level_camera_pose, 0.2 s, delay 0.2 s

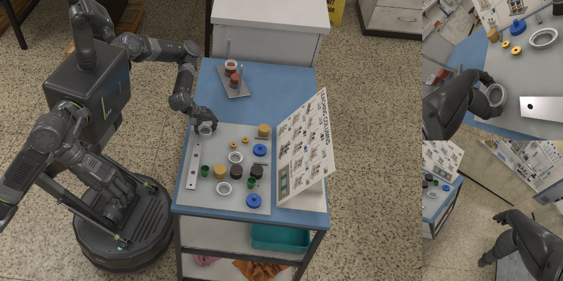R -239 857 561, 0 100 0, 95 0 -32, 96, tips 15 -12 123, 21 106 124, 4 106 125, -13 107 122, -28 104 102. L 17 1258 1141, 0 100 0, -93 0 -37, 52, tips 15 -13 124, 24 -81 125, 6 -80 125, -10 -40 58, -21 -40 53. Base. Camera 1283, 3 76 65, 100 -3 0
R440714390500600500595500468096t500500500i500500500m500500500r500500500l500500500 L504814535500600500407500463052t500500500i500500500m500500500r500500500l500500500 B500500500

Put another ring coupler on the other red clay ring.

L508806545500600500407500463038t501485498i499508499m500507498r499498498l500499499
